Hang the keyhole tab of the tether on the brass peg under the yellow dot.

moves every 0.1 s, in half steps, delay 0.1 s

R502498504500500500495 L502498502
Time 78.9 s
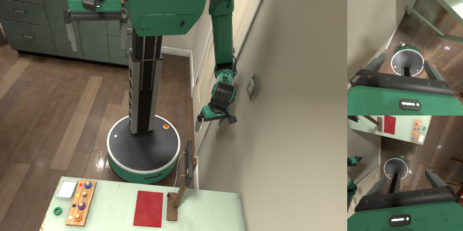C546 R463586386500600499406500466110e375545413 L567690413500600500406500466110e593668497

R508508507496496498500
R517522511490488493494
R529542516485480489500
R539560521481474485493
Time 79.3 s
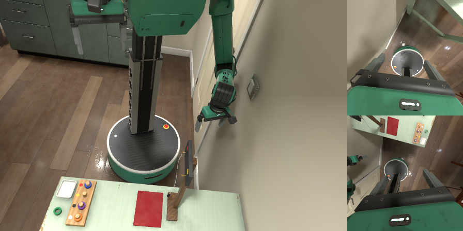C546 R466591388505600493409502458099e374548413 L567690413500600500406500466110e593668496

R545572521481470483500
R549574517479470483493e496526494
R549574513479472483500e499524492
R549576511479470483493e499528490
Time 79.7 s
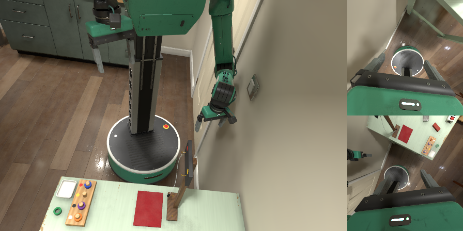C546 R476607391520596482421505439085e373554411 L567690413500600500406500466110e593668496

R548576505479470483500
R546576497479472483493
R543576487479472483500
R544574479479470483493
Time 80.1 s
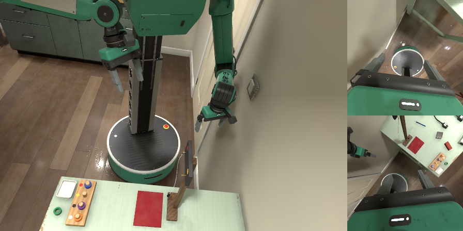C546 R485621390534591475434504425071e374559409 L567690413500600500406500466110e593668496

R540570469479470483500
R539566459479472483493
R536558446479472483500e509528487
R534550436479470483493e513520485
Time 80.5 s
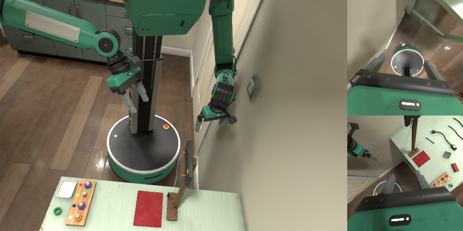C546 R495637381553580472454499411057e376569405 L567690413500600500406500466110e593668496

R531540428477470482500e519518483
R529532424477472482500
R527522428479474485500
R526512438483478487500
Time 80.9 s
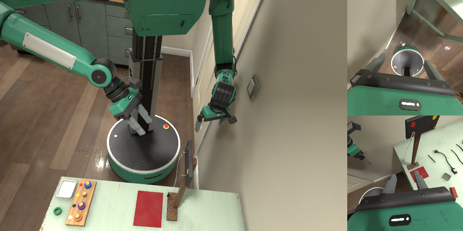C546 R501645366568568474474489404050e380572401 L567690413500600500406500466110e593668497

R528506446485480487500e548456465
R536504444485478487500e594408448
R547496435481476485500e620402442
R550494443481476487500e601448455
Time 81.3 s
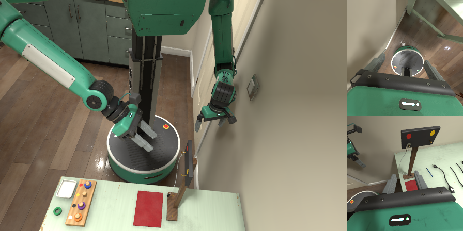C546 R509646353579557478488480403050e397557392 L567690413500600500406500466110e593668497

R548496467483478489500
R531496488489486491500
L496498504
R500496504
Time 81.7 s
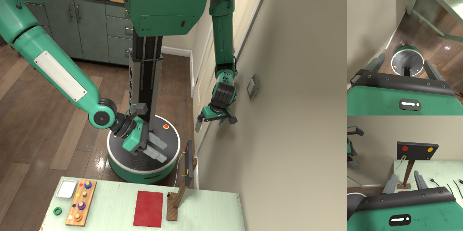C546 R516645348584551483498472404050e405557388 L567690413500600500406500466110e593668497

R502498504500500500500
hold
hold
hold
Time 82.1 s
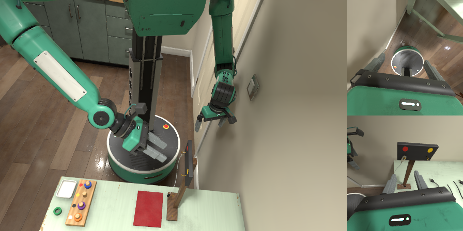C546 R516645348585551483498472404050e405557388 L567690413500600500406500466110e593668497

hold
R500498504
hold
hold
R502496504
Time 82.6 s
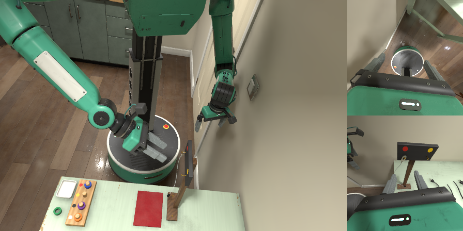C546 R516645348584551483498472404050e405557388 L567690413500600500406500466110e593668497

hold
hold
R502498504502500500495
R504498504514500499500e531480492
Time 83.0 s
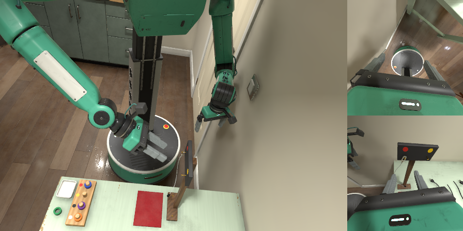C546 R516645348584551484498473404049e405557388 L567690413500600500406500466110e593668497

R510496505528500498488e541478489
R514496503534500498500e541484489
R518496503536500500492e541494487
R524496504538500501500e541498487
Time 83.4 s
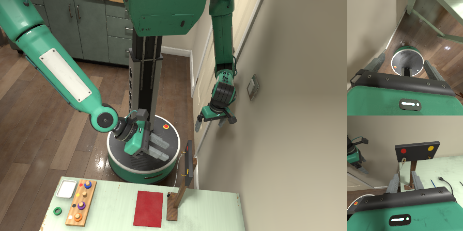C546 R518645348585552494498492400029e411553387 L567690413500600500406500466110e593668497

R530494504538500499495e549504483
R534496504538500499500e553506484
R538494503534500498500e551508485
R536496502522500500500
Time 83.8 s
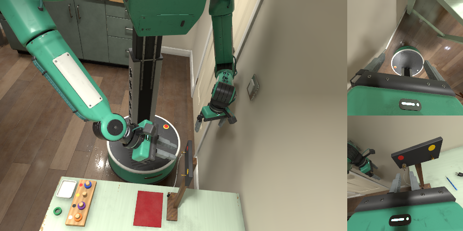C546 R524644349585552509498520402024e419553384 L567690413500600500406500466110e593668497

R528496502
R518496503
R508496503
hold
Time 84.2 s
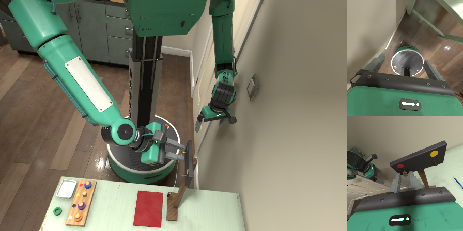C546 R529644349585551512498527404024e426554383 L567690413500600500406500466110e593668497

hold
R502500502500500500476
hold
R500498504
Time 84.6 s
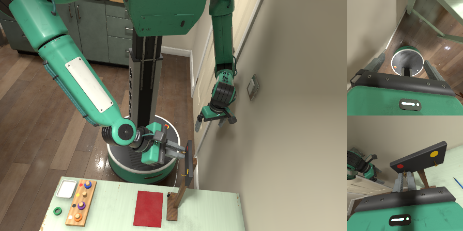C546 R530644348585551512498527404011e426554383 L567690413500600500406500466110e593668497

hold
hold
hold
hold
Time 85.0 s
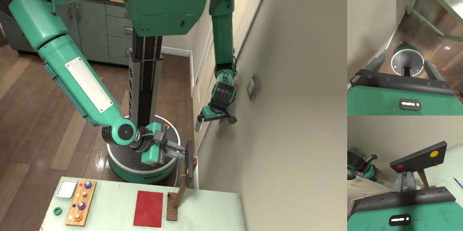C546 R529644348585551512498527404011e426554383 L567690413500600500406500466110e593668497

hold
R500494502
R500490502
R500486500
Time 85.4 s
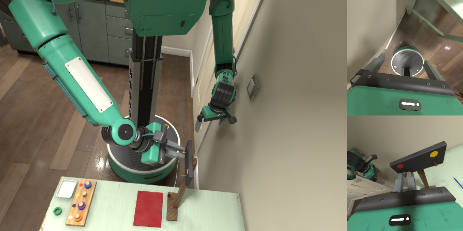C546 R529643348585551512498527404011e426553383 L567690413500600500406500466110e593668497

R498488500
R496492502
R496496502
R496496502
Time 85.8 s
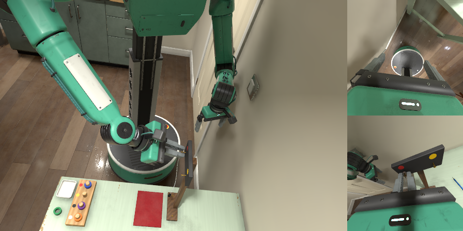C546 R529642348585551512498527404011e425552383 L567690413500600500406500466110e593668497

hold
R496498502
hold
hold
